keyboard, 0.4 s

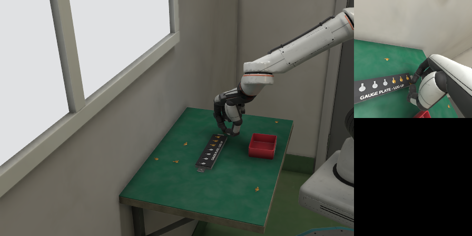R 140 731 1278, 0 100 0, -43 0 90, 0, tips 24 54 155, 27 79 156, 9 64 90, -15 61 80, -31 60 72. Camera 767, -2 46 89, 100 4 0

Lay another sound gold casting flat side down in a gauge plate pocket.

> a25 f3 s29 e16
